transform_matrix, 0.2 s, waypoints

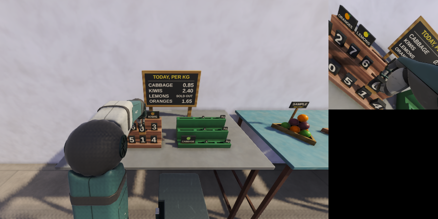R 79 -566 170, 0 -7 -100, 0 -100 7, 7, tips 15 34 124, 24 56 125, 6 56 125. Base. Head -90 28. Camera -60 82 630, 0 -88 -47, -100 0 0
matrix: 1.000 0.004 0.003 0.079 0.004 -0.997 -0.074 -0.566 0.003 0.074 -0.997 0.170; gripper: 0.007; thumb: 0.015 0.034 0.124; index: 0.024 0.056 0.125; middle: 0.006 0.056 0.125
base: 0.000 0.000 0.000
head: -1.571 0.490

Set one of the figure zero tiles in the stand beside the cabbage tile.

matrix: 1.000 0.004 0.003 0.079 0.004 -0.997 -0.074 -0.567 0.003 0.074 -0.997 0.170; gripper: 0.000; thumb: 0.016 0.050 0.119; index: 0.022 0.048 0.122; middle: 0.006 0.049 0.121
base: -0.006 0.000 0.000
